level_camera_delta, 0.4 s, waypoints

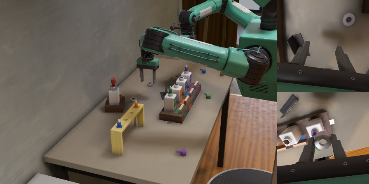R 245 657 1863, 1 100 0, 48 0 88, 35. L 31 755 1754, 0 100 0, -93 0 37, 57. Base. Camera 867, -1 43 91, 100 3 0

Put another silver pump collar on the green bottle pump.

R499519467499486500465 L420557471500500501500 B500500500
